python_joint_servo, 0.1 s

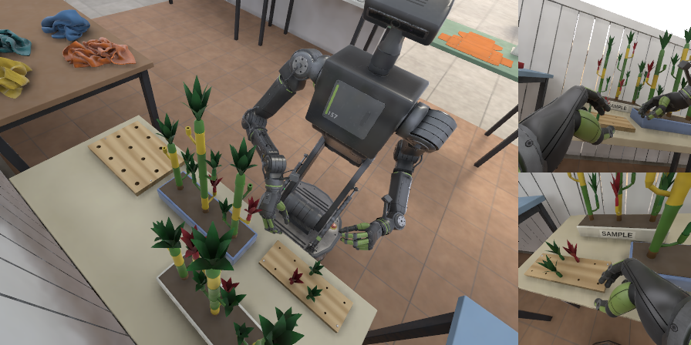R joints 16 24 -49 115 19 -60 76, 392 31 63, -9 66 -75, 99 -4 -15, 29, tips 14 25 125, 24 69 125, 6 69 125, -10 41 66, -22 40 60. L joints -43 0 22 111 129 -50 -71, 269 213 74, 57 -74 -35, -76 -32 -56, 28, tips 14 -25 125, 24 -68 125, 6 -69 125, -10 -41 66, -21 -40 59. Torso joints 358. Base. Camera 813 142 872, -53 -31 -79, -64 76 13
right.servo_j([0.282, 0.425, -0.854, 2.010, 0.331, -1.046, 1.331])
right.gripper.move(0.029)
right.move_thumb(0.014, 0.025, 0.125)
right.move_index(0.024, 0.069, 0.125)
right.move_middle(0.006, 0.069, 0.125)
right.move_ring(-0.010, 0.041, 0.066)
right.move_little(-0.022, 0.040, 0.060)
left.servo_j([-0.759, 0.007, 0.382, 1.930, 2.247, -0.876, -1.234])
left.gripper.move(0.028)
left.move_thumb(0.014, -0.025, 0.125)
left.move_index(0.024, -0.068, 0.125)
left.move_middle(0.006, -0.069, 0.125)
left.move_ring(-0.010, -0.041, 0.066)
left.move_little(-0.021, -0.040, 0.059)
torso.move(0.358)
base.move(0.000, 0.000, 0.000)

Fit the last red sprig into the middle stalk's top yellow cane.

right.servo_j([0.290, 0.236, -0.905, 1.831, 0.070, -0.997, 1.404])
right.move_index(0.024, 0.070, 0.125)
right.move_middle(0.006, 0.069, 0.126)
right.move_little(-0.022, 0.040, 0.059)
left.servo_j([-0.757, 0.007, 0.383, 1.927, 2.247, -0.878, -1.235])
left.move_thumb(0.015, -0.025, 0.124)
left.move_little(-0.021, -0.039, 0.059)
